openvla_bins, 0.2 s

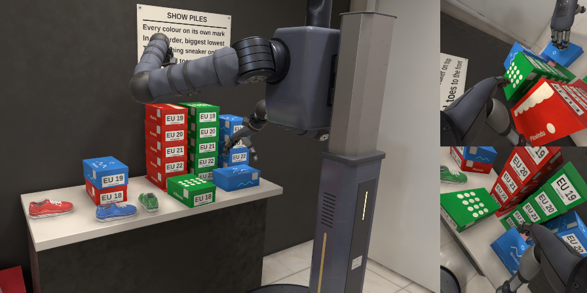R 77 44 1378, 4 96 28, -80 -13 58, 96, tips 15 -25 115, 21 118 117, 4 119 117, -12 120 113, -28 115 94. L -190 -214 1433, -32 81 50, -82 3 -58, 96, tips 15 25 116, 22 -118 116, 4 -120 117, -12 -120 113, -28 -114 95. Base. Camera 508, 4 -97 -23

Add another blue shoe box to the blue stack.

128 128 128 128 128 128 254 128 128 128 128 128 128 128 128 128 128 128 128 128 128 128 97 131 105 128 127 126 253 128 128 128 128 128 128 128 128 128 128 128 128 128 128 128 128 128 128
